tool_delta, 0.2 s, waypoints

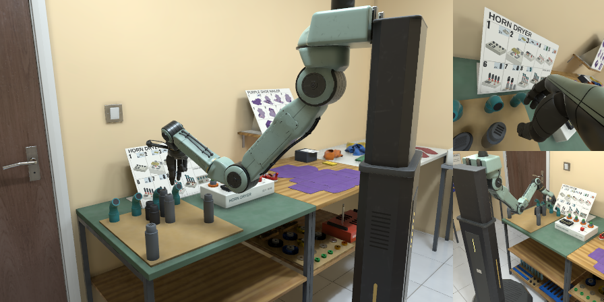R -237 423 1435, -7 100 1, 9 0 100, 44, tips 20 24 149, 31 87 150, 8 88 149, -13 49 80. Base. Camera 584, 0 21 98, 100 2 0

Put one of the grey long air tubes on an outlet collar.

R526467501501499499501t499500500i500500500m500499499r500499500 B500500500
